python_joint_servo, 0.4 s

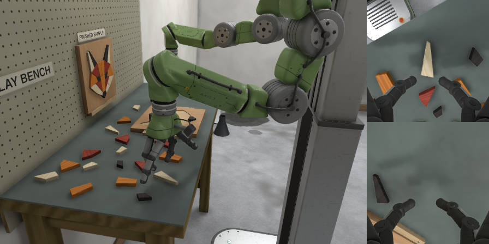R joints 27 -4 71 27 142 116 -113, 493 -412 66, 0 0 -100, -68 -73 0, 126, tips 18 -103 128, 18 106 126, -18 21 146, -18 -29 147. L joints 18 -30 34 108 121 146 -13, 328 279 50, 0 0 -100, 44 90 0, 126, tips 18 96 133, 18 -105 127, -18 -26 147, -18 26 147. Torso joints 795. Base. Camera 142 895 449, 20 -90 -39, -98 -22 0
right.servo_j([0.480, -0.073, 1.247, 0.471, 2.471, 2.018, -1.971])
right.gripper.move(0.126)
right.move_thumb(0.018, -0.103, 0.128)
right.move_index(0.018, 0.106, 0.126)
right.move_middle(-0.018, 0.021, 0.146)
right.move_ring(-0.018, -0.029, 0.147)
left.servo_j([0.322, -0.531, 0.599, 1.889, 2.119, 2.551, -0.232])
left.gripper.move(0.126)
left.move_thumb(0.018, 0.096, 0.133)
left.move_index(0.018, -0.105, 0.127)
left.move_middle(-0.018, -0.026, 0.147)
left.move_ring(-0.018, 0.026, 0.147)
torso.move(0.795)
base.move(0.000, 0.000, 0.000)

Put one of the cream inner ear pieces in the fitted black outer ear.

right.move_ring(-0.018, -0.030, 0.147)
left.servo_j([0.318, -0.480, 0.474, 1.886, 2.236, 2.396, -0.120])
left.move_thumb(0.018, 0.095, 0.134)
left.move_index(0.018, -0.106, 0.126)
left.move_middle(-0.018, -0.027, 0.147)
left.move_ring(-0.018, 0.027, 0.147)
